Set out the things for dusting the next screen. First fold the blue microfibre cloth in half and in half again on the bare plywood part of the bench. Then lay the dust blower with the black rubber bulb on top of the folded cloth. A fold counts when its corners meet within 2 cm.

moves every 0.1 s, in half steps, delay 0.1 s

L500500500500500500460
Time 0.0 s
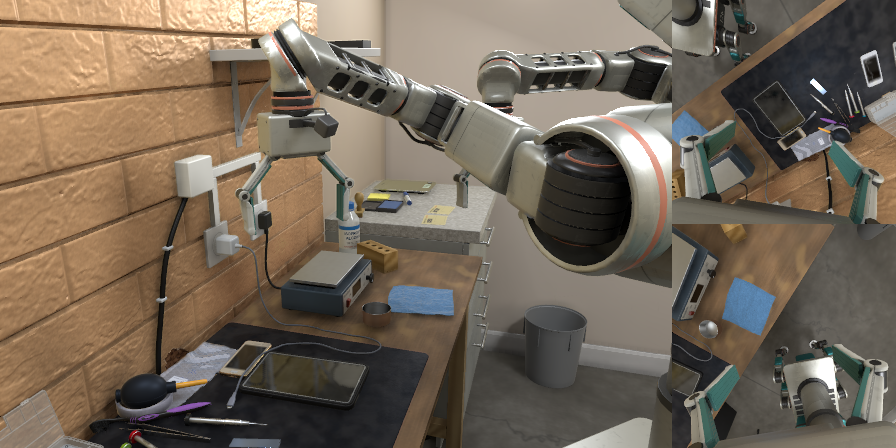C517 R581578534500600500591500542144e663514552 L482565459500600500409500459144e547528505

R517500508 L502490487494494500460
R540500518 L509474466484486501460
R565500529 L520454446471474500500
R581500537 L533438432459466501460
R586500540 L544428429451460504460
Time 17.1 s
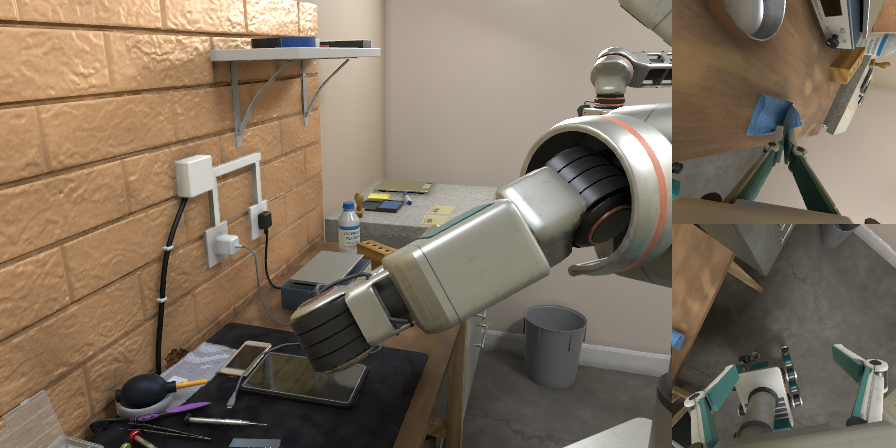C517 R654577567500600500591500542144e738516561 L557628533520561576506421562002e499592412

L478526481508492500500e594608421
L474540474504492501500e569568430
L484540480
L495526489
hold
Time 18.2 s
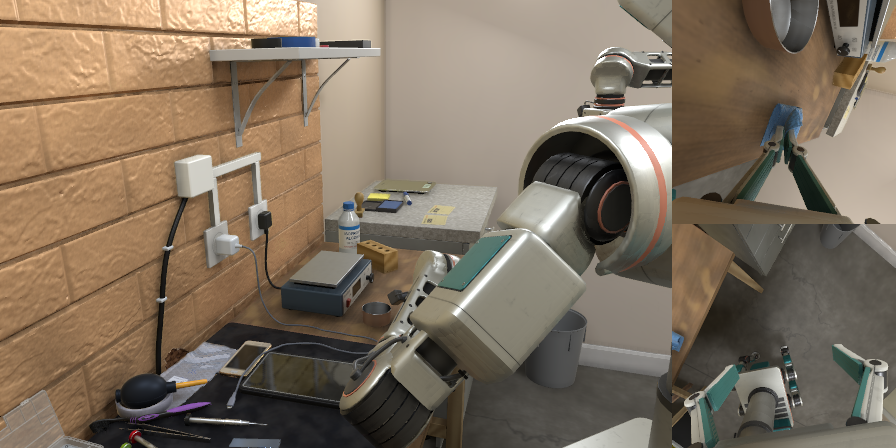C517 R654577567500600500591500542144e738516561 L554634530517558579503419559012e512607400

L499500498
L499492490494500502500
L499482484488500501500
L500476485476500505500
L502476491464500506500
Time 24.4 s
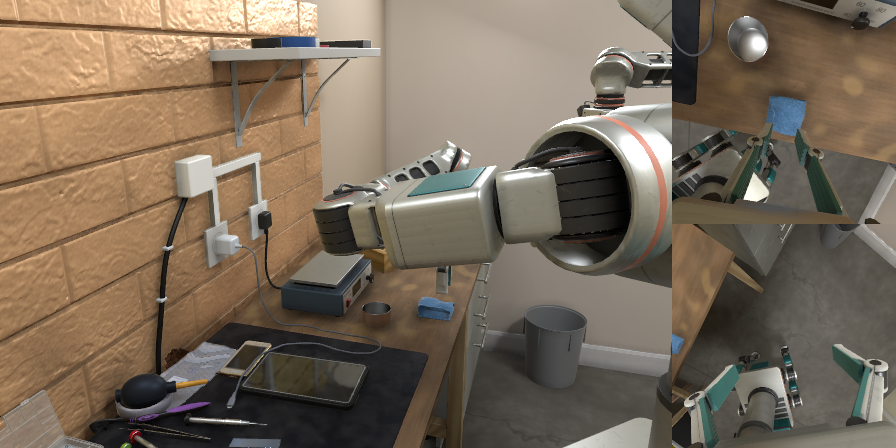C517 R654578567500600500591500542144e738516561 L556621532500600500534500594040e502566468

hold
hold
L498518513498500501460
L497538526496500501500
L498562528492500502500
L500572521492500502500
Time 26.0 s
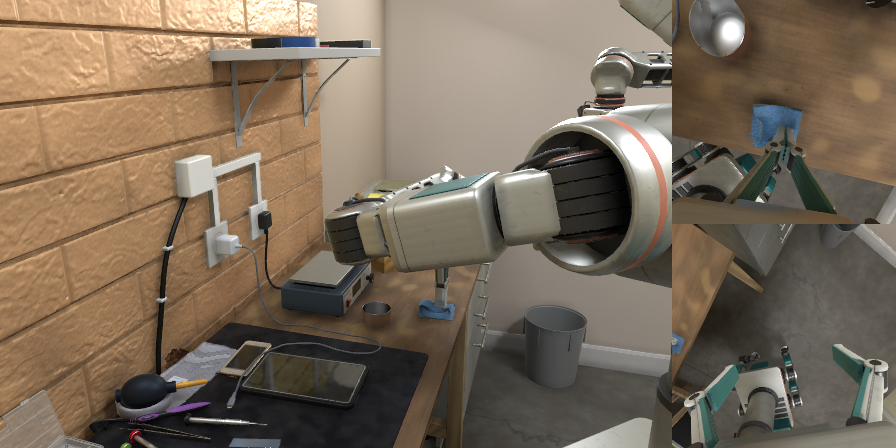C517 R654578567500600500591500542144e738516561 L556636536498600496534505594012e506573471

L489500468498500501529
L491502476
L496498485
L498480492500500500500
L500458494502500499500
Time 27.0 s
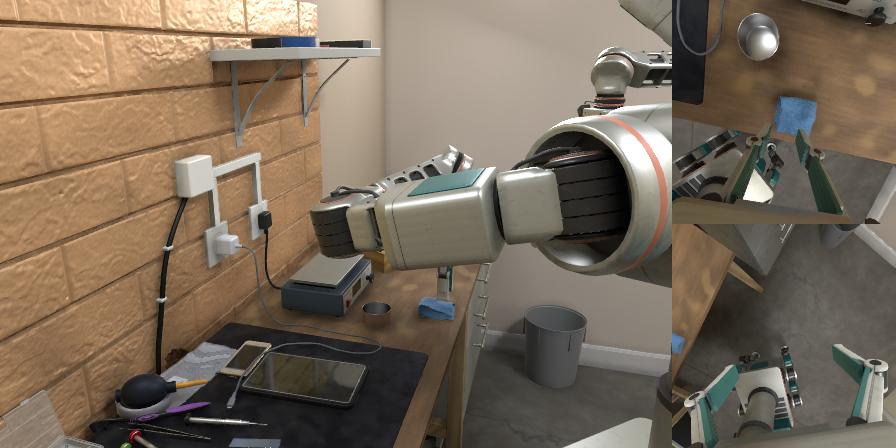C517 R654577567500600500591500542144e738516561 L557622525499600500534500594042e500567464

hold
hold
hold
hold
L482504511500498500470
L463510523
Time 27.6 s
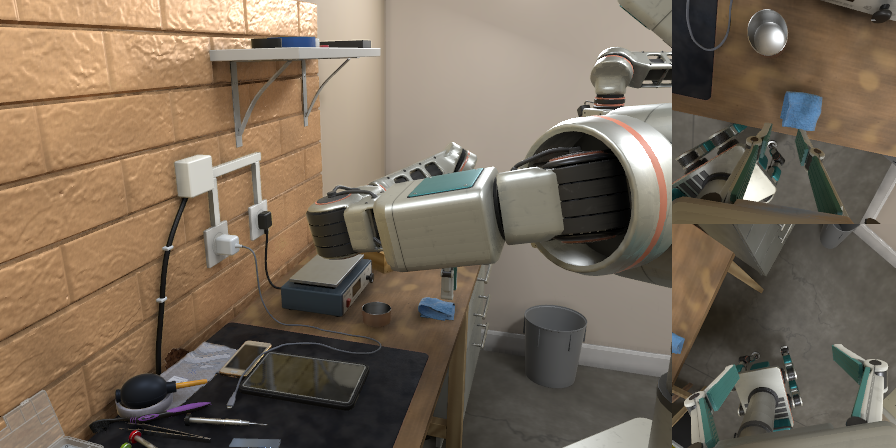C517 R654577567500600500591500542144e738516561 L557621524500600500534500594042e499567464

L442522537500496500500
L437534541500496500500
L454552530500494500500
L477566513
L496564501502496501500e507542490
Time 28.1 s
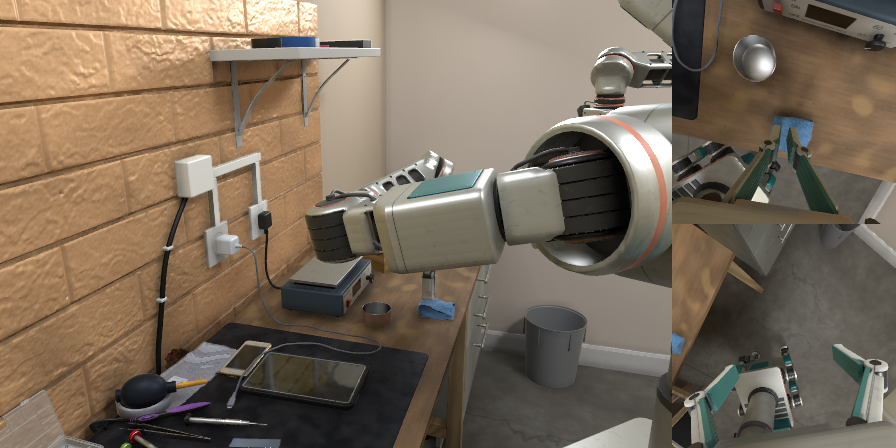C517 R654578567500600500591500542144e738516561 L547629530501600499531501595012e499569462

L503548497
L505528496
L504508499
L504476499
L507450496
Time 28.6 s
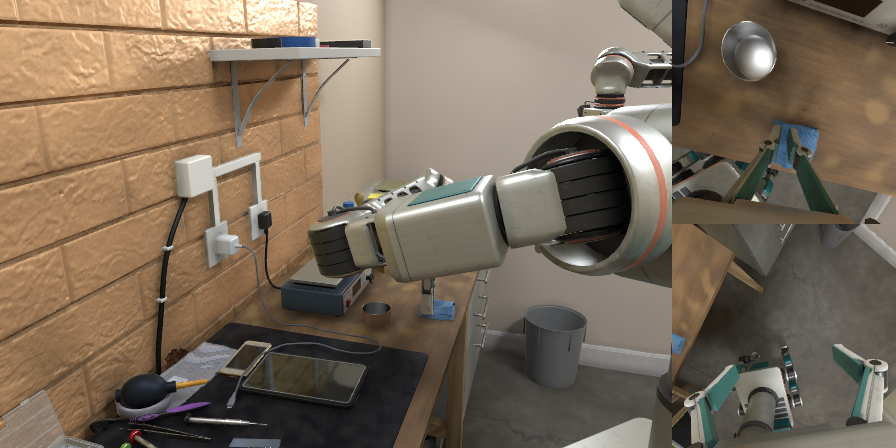C517 R654577567500600500591500542144e738516561 L548635530500600500530500595012e500574460

L527428484
L550424471
L559440466
L554458470
L534478480
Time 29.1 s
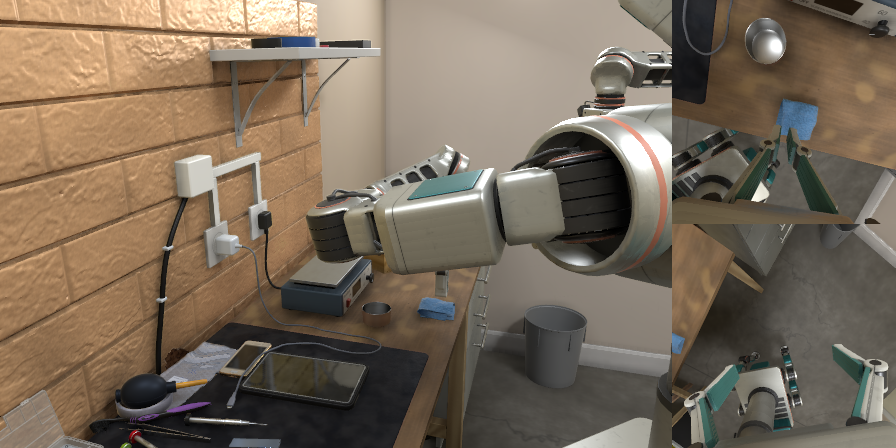C517 R654578567500600500591500542144e738516561 L556621525500600501530499595012e499567464

L518490489
hold
hold
hold
L500504500499508498512
L498508499499518498500
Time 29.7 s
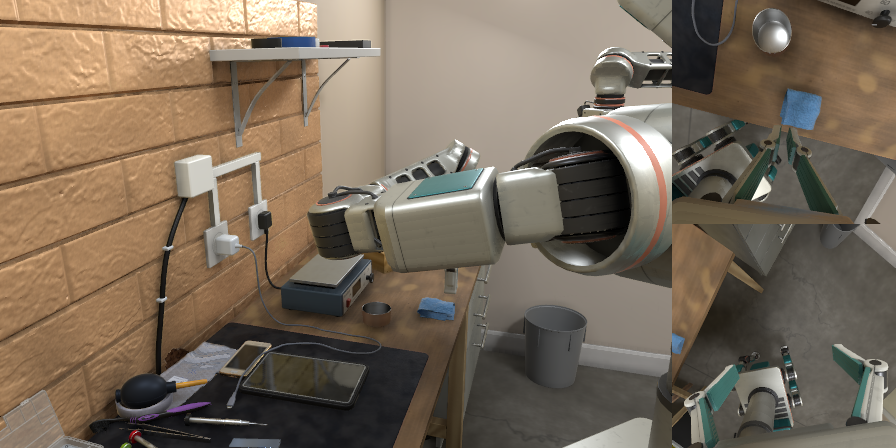C517 R654577567500600500591500542144e738516561 L559620524500600501530500595012e500567464

L498514499501530498500
L495516497501538498500
L495516497502544499500
L495518497502546499500
L497518497503546497500
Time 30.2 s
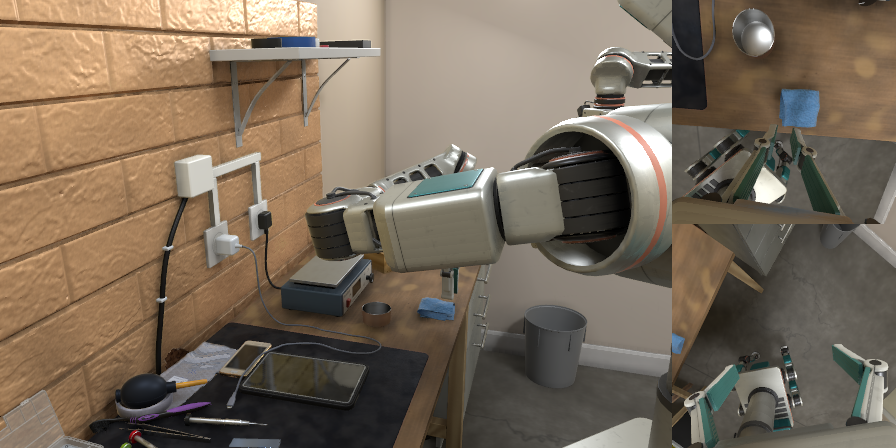C517 R654577567500600500591500542144e738516561 L558623523501600501552499585024e498567462

L497518497503546497500
L495518497503546497500
L495518497501546498500
L495518497501544498500
L498518499501544498500
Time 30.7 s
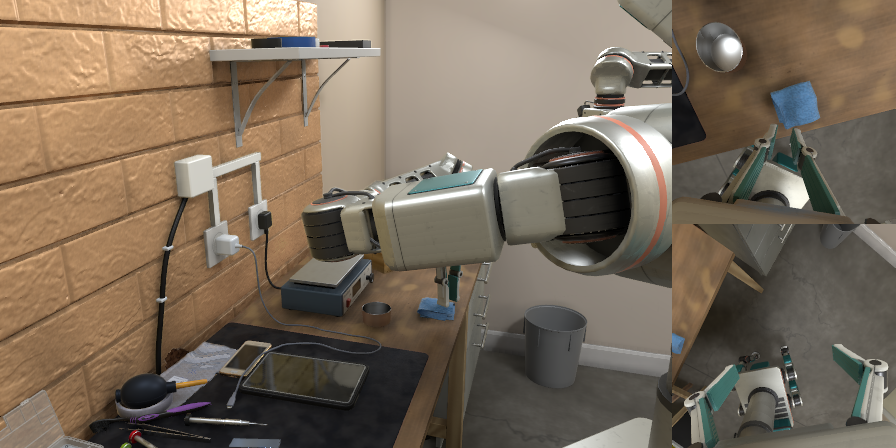C517 R654577567500600500591500542144e738516561 L557627523504600502578496562024e497566460

L498520499503544497500
L498520499503544497500
L498522499503542497500
L498524499502536499500
L499532498502524499500
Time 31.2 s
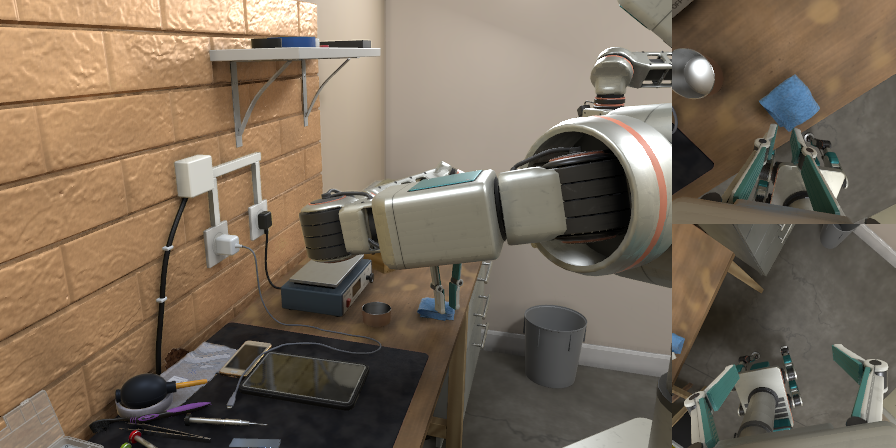C517 R654577567500600500591500542144e738516561 L557631522507600502594493534024e496567458

L500536500
L500530500
hold
hold
hold
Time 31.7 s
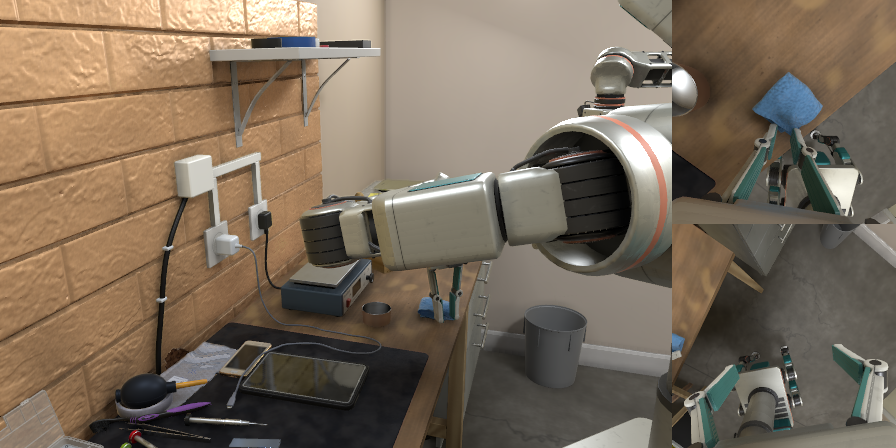C517 R654577567500600500591500542144e738516561 L557636522507600503596493527024e496568457

hold
hold
L493506498498500501490
L486508496498500501490
L486508496499500498490
L491506496499498498500
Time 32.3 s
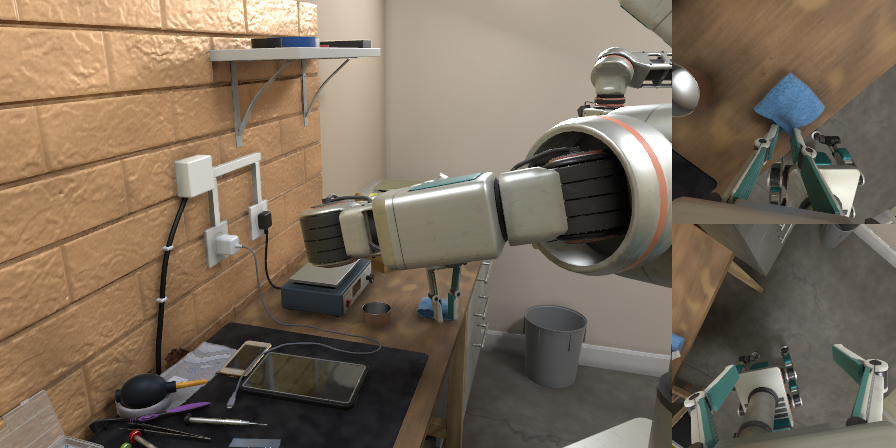C517 R654578567500600500591500542144e738516561 L555636522506600502596493526014e496568456

L495504497500498500497
L498506499498498501500
hold
hold
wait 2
L500486494499496502500
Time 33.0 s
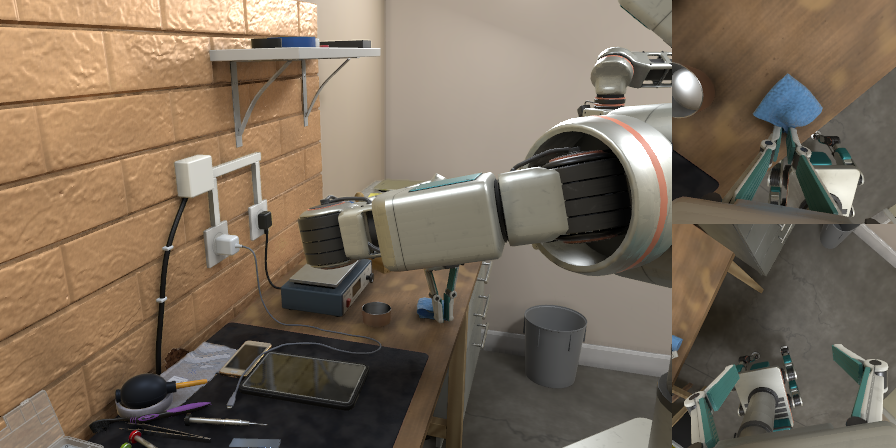C517 R654577567500600500591500542144e738516561 L555636522507600502596493527011e496568456

L501466487499492502500
L502446479498486507500
L505436474496480509500
L507444473496480509500
L506456477496482507500
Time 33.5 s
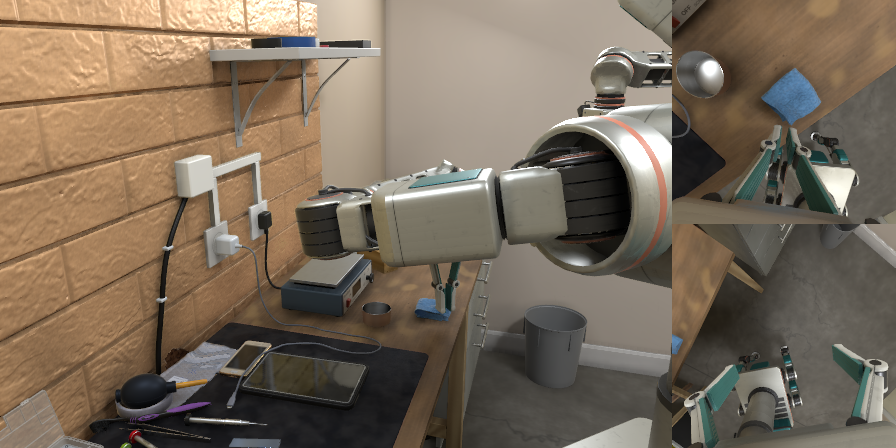C517 R654577567500600500591500542144e738516561 L555626518502600502593498537011e495563456

L504474484
hold
L499496498498498501500
hold
hold
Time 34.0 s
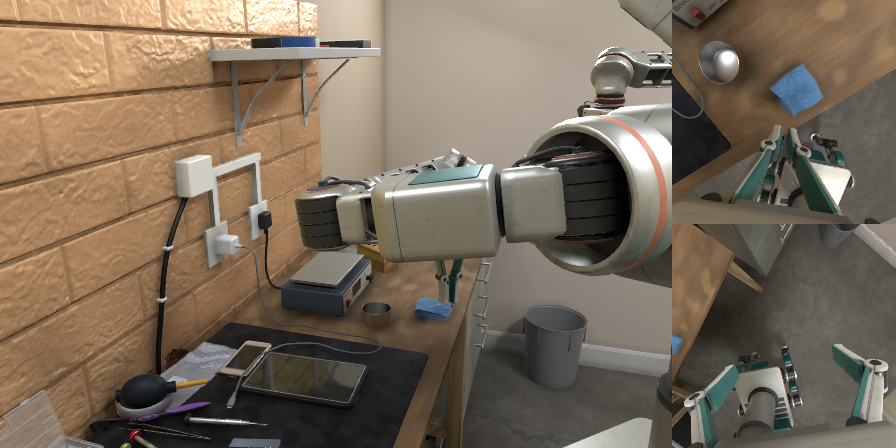C517 R654577567500600500591500542144e738516561 L556623516500600500591500541011e495561457

hold
L481486491501492504540
L458470479504482505540
L432452465505472509540
L414444456505464511540
L403444451506460515527
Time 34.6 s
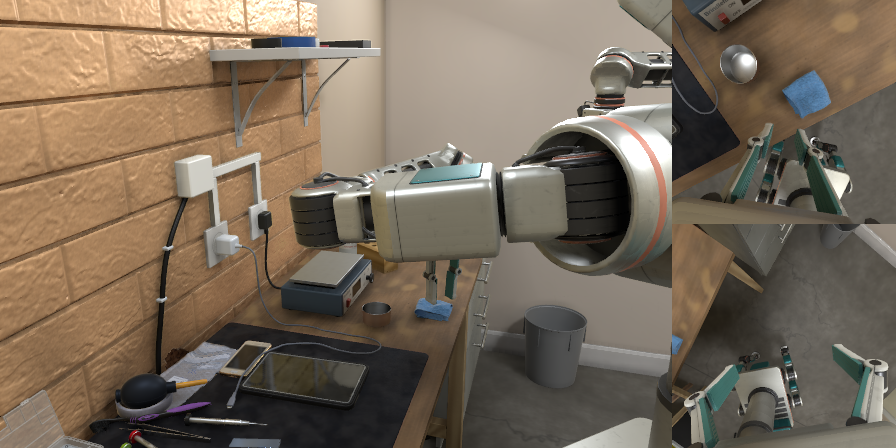C517 R654577567500600500591500542144e738516561 L548617512496600502586502551058e491556449

L393452446506458515500
L388462445506458515500
L385470441504458515500
L383480442504458515500
L383486442504458515500
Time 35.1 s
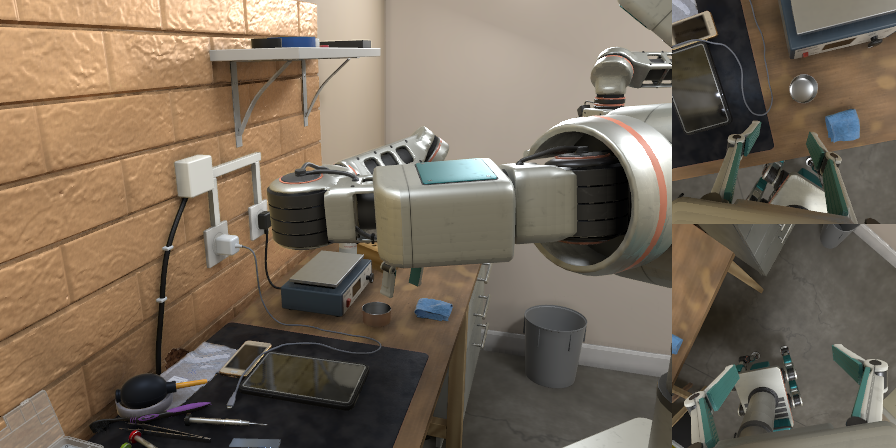C517 R654577567500600500591500542144e738516561 L525608501485599504566507575079e486550427

L383492440504456515500
L381494441507456517500
L381496443507458517500
L381498443507458517500
L381498443504458515500
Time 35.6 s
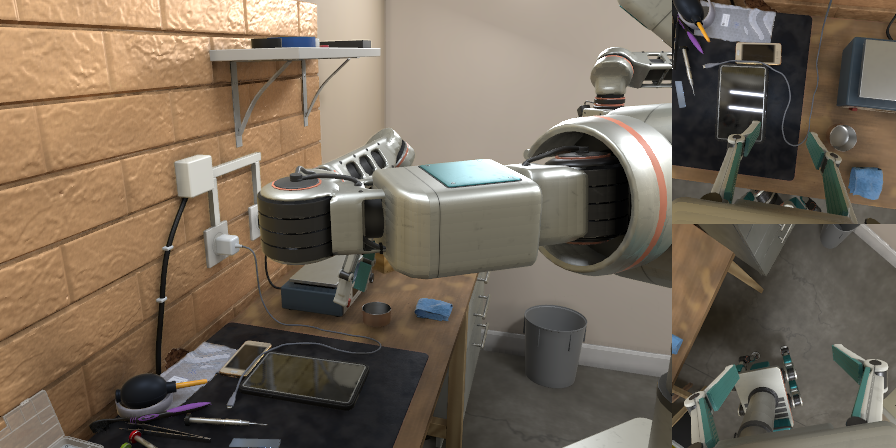C517 R654578567500600500591500542144e738516561 L502607490474597503541508591079e486548410

L381498443504456515500
L381496443505458517500
L381496443507458517500
L381498443507458517500
L381498443507456517500
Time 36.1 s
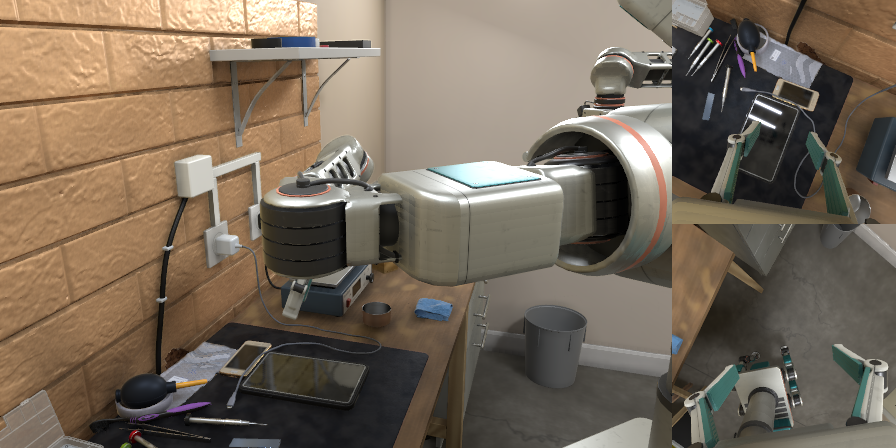C517 R654577567500600500591500542144e738516561 L474606476463593496506506600079e490547394

L380500443507458517500
L381500443506460515500
L380502443504466513500
L381504443503476510500
L384508444502486506500
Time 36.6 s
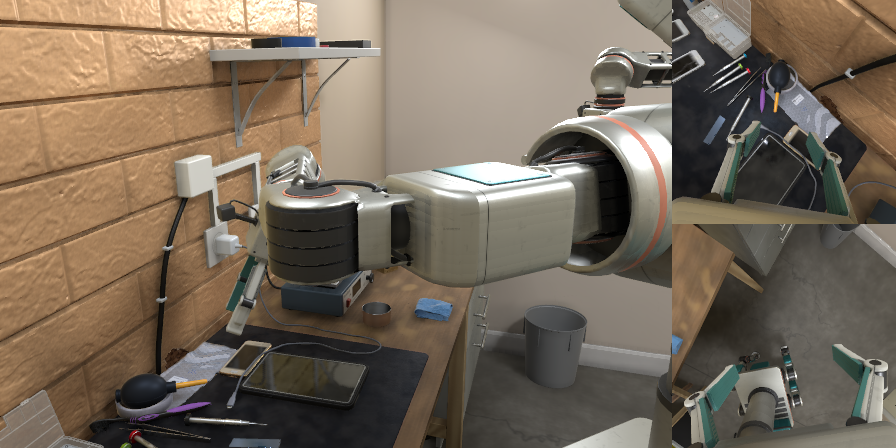C517 R654577567500600500591500542144e738516561 L450606465457589489479501598079e491546389

L391508446
L411508457
L432506467
L462504482
L481502491
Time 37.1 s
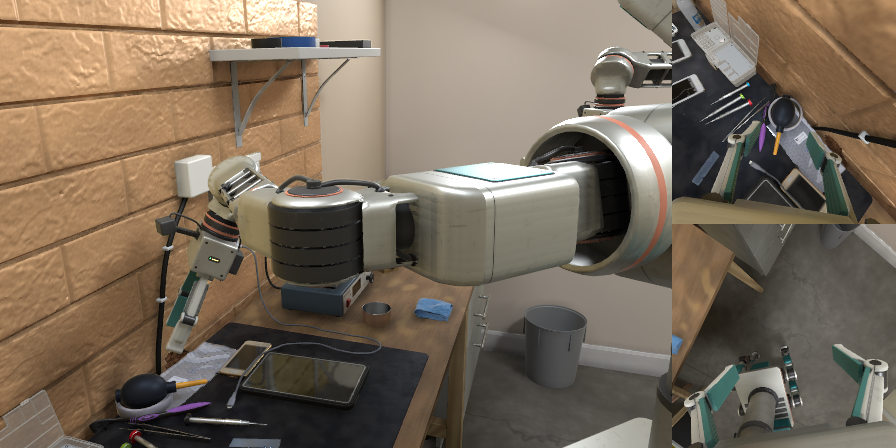C517 R654578567500600500591500542144e738516561 L428608455456589487472500596079e492545387

hold
hold
hold
L493518498
L484540494
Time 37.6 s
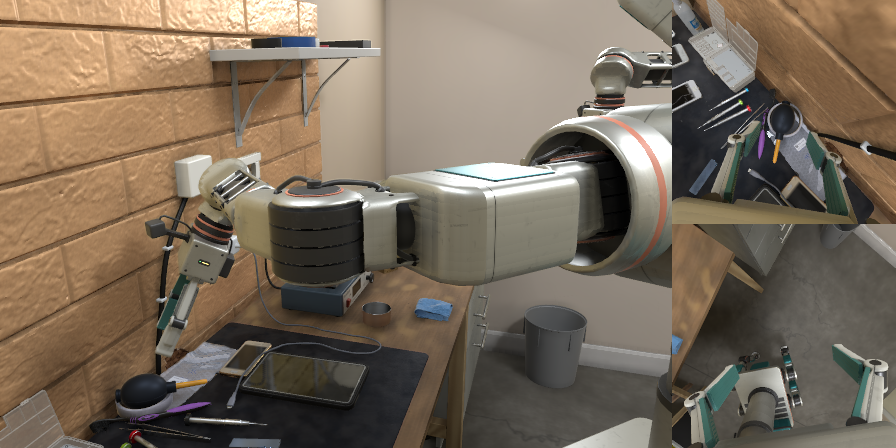C517 R654577567500600500591500542144e738516561 L426609454455588487473500596079e492545386

L472564489
L465580487
L461580488
L463576488
L468560490
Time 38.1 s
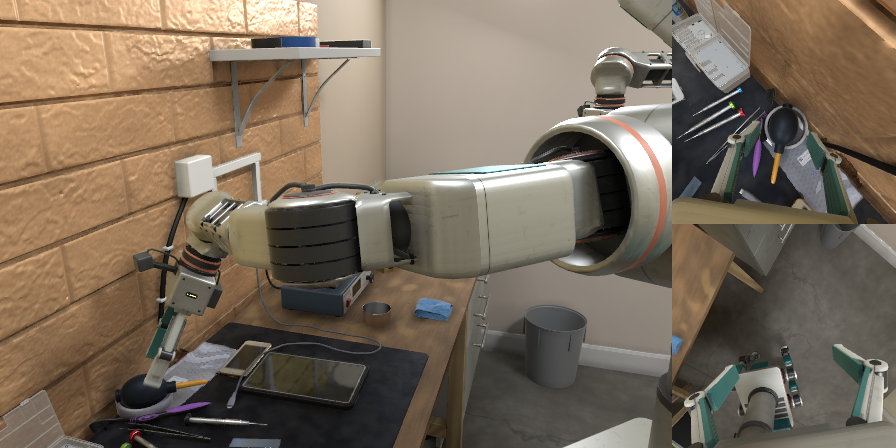C517 R654578567500600500591500542144e738516561 L419624452455589487473500596079e491548390

L477546492
L487526498501502502500
hold
hold
hold
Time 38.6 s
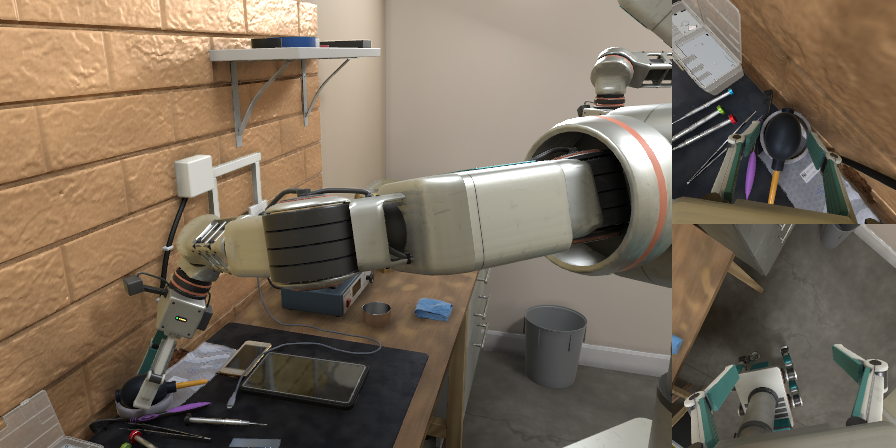C517 R654577567500600500591500542144e738516561 L416630451455588488473500596079e491549391

hold
L500500500500500500475
hold
hold
hold
L500500500
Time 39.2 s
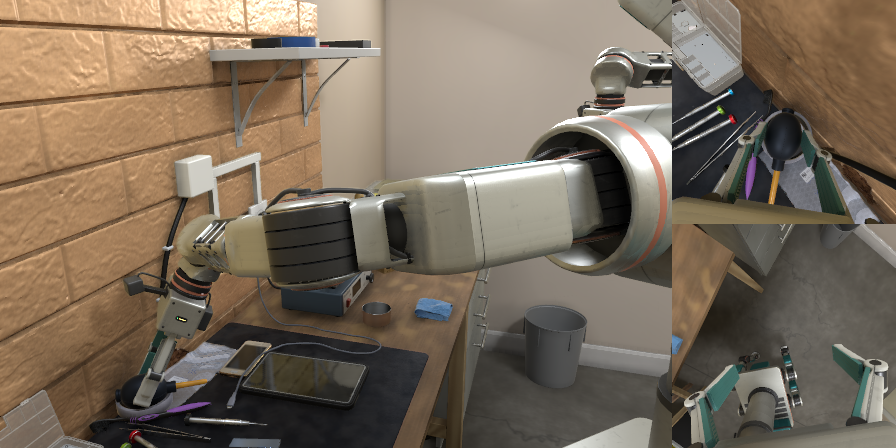C517 R654578567500600500591500542144e738516561 L416630451455588488473500596058e491549391

hold
L504484501500500500495
L509458502
L527428507
L550408515
L573406521
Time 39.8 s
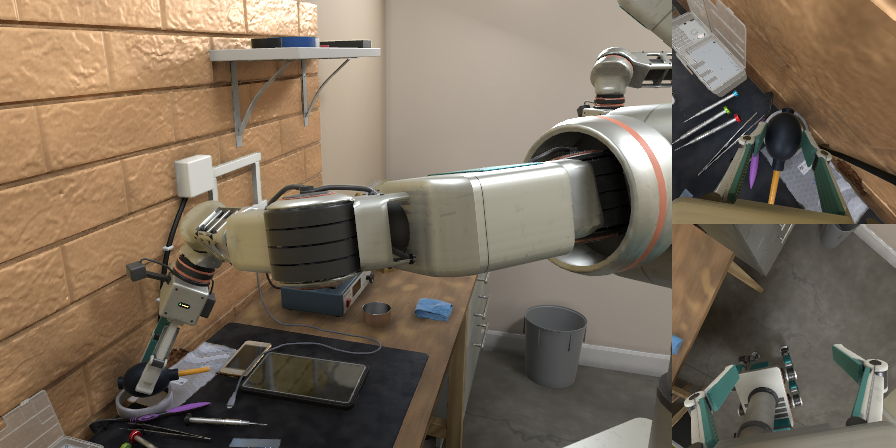C517 R654577567500600500591500542144e738516561 L420620452454588488474500596058e492547388

L584412524
L574434520
L547462511
L521486507
hold
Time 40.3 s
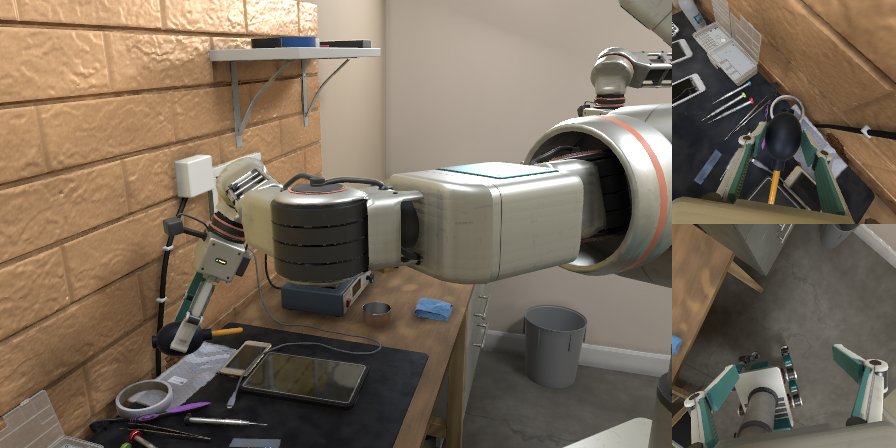C517 R654578567500600500591500542144e738516561 L433607455454588488473500596058e493544385

L501500502
hold
L505500503500498500500
L531500520500494500500
L564500542499490502500
L592500561497486505500
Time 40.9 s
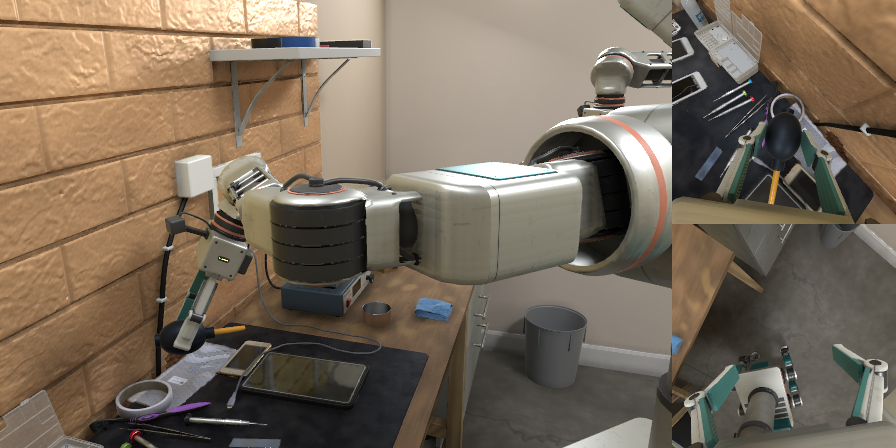C517 R654577567500600500591500542144e738516561 L436608457455588487471500596058e492545387

L600500567495486506500
L585500557497488503500
L564502542498490501500
L546502530500492500500e488498537
L541500526500494500500e491488534
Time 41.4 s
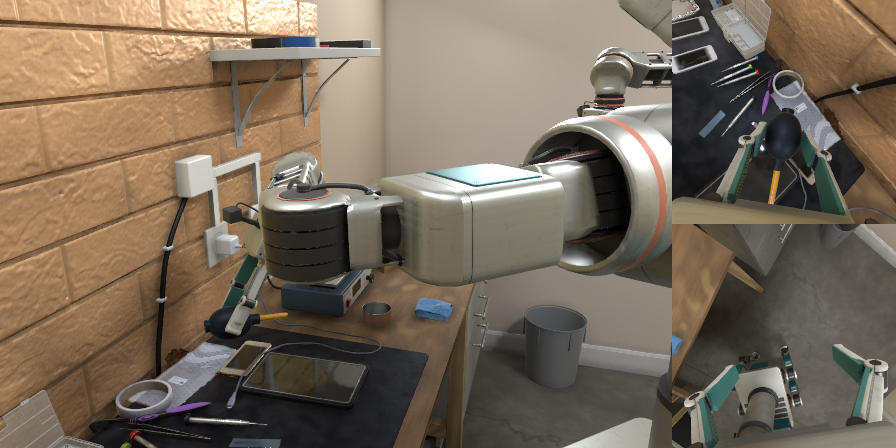C517 R654578567500600500591500542144e738516561 L453608469454586481463501593058e489549397

L538498524499494502500e491482534
L541498528499494502500e491482540
L559500537498490501500e489482555
L583500555499488502500e488472587
L605500568497484503500e489462613
